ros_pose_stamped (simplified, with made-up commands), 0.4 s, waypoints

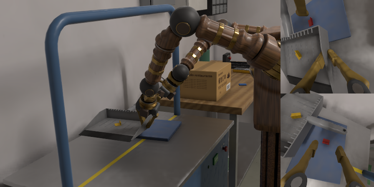R 597 69 116, 65 11 -75, 18 -98 1, 53. L 540 226 93, 32 -38 -87, -95 -16 -28, 3. Camera -117 1375 581, 49 -83 -26, -87 -50 -5
right_pose: {position: {x: 0.5972, y: 0.0687, z: 0.1159}, orientation: {x: -0.933, y: -0.086, z: -0.350, w: 0.029}}
right_gripper: {position: 0.0532}
left_pose: {position: {x: 0.5402, y: 0.2265, z: 0.0932}, orientation: {x: 0.718, y: -0.646, z: 0.255, w: 0.038}}
left_gripper: {position: 0.0028}

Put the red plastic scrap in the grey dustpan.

right_pose: {position: {x: 0.5970, y: 0.0691, z: 0.0900}, orientation: {x: -0.924, y: -0.063, z: -0.375, w: 0.028}}
left_pose: {position: {x: 0.5519, y: 0.2513, z: 0.0951}, orientation: {x: 0.747, y: -0.612, z: 0.259, w: 0.021}}
left_gripper: {position: 0.0000}
